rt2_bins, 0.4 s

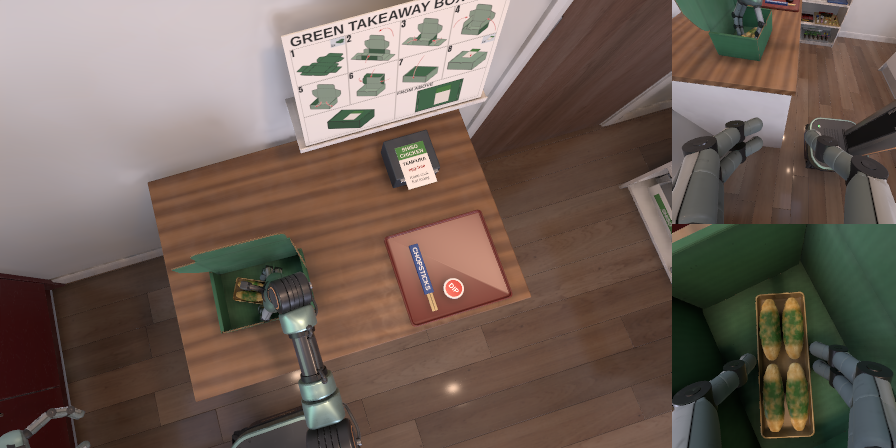R 639 -192 26, 16 33 -93, 89 -45 0, 61, tips 0 -40 146, 12 36 146, -12 40 147. L 472 241 152, 2 -73 -69, -100 -5 3, 46, tips 0 32 146, 12 -31 147, -12 -31 147. Base. Camera 523 -343 1147, 20 -6 -98, -31 -95 0

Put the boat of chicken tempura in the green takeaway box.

0 128 129 129 128 128 128 130 128 128 128 128 128 128 128 127 128 128 128 128 128 128 128 163 128 128 128 128 128 128 128 128 128 128 128 128
